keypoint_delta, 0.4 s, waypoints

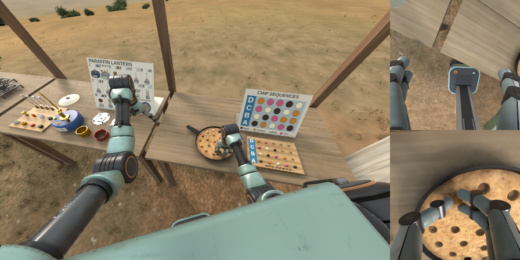R 172 748 389, 0 100 0, -98 0 18, 5, tips 0 -11 145, 12 11 146, -12 11 146. L -282 526 447, 0 100 0, 97 0 24, 126, tips 0 75 145, 12 -74 147, -12 -74 147. Base. Camera 793, 0 79 61, 100 0 0

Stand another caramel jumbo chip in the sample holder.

R524472498495500502505500500t500508496i500494498m500495498 L500500500 B500500500
